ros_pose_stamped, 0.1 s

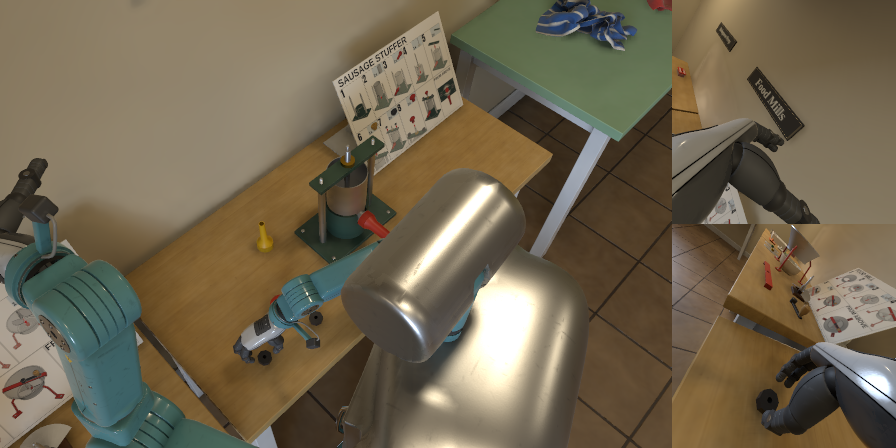R 397 -66 803, 0 -1 -100, 79 62 -1, 43, tips 15 18 125, 24 75 126, 6 78 126. L 541 132 1561, 64 -76 -11, -75 -65 14, 96, tips 15 12 123, 21 -106 124, 4 -106 125. Base. Camera 44 336 2048, 23 -52 -82, -92 -40 0
right_pose: {position: {x: 0.3967, y: -0.0659, z: 0.8034}, orientation: {x: 0.437, y: 0.899, z: -0.003, w: 0.000}}
right_gripper: {position: 0.0434}
right_thumb: {thumb_x: 0.0152, thumb_y: 0.0181, thumb_z: 0.1247}
right_index: {index_x: 0.0240, index_y: 0.0751, index_z: 0.1257}
right_middle: {middle_x: 0.0060, middle_y: 0.0780, middle_z: 0.1256}
left_pose: {position: {x: 0.5408, y: 0.1315, z: 1.5607}, orientation: {x: 0.696, y: -0.266, z: 0.584, w: 0.323}}
left_gripper: {position: 0.0960}
left_thumb: {thumb_x: 0.0151, thumb_y: 0.0119, thumb_z: 0.1231}
left_index: {index_x: 0.0212, index_y: -0.1056, index_z: 0.1243}
left_middle: {middle_x: 0.0041, middle_y: -0.1062, middle_z: 0.1253}
base: {forward: 0.0000, left: 0.0000, turn_left: 0.000}

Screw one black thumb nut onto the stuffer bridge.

right_pose: {position: {x: 0.3970, y: -0.0659, z: 0.7857}, orientation: {x: 0.430, y: 0.903, z: -0.001, w: -0.004}}
right_gripper: {position: 0.0254}
right_thumb: {thumb_x: 0.0152, thumb_y: 0.0271, thumb_z: 0.1247}
right_index: {index_x: 0.0239, index_y: 0.0666, index_z: 0.1257}
right_middle: {middle_x: 0.0060, middle_y: 0.0665, middle_z: 0.1256}
left_pose: {position: {x: 0.5408, y: 0.1316, z: 1.5607}, orientation: {x: 0.696, y: -0.266, z: 0.584, w: 0.323}}
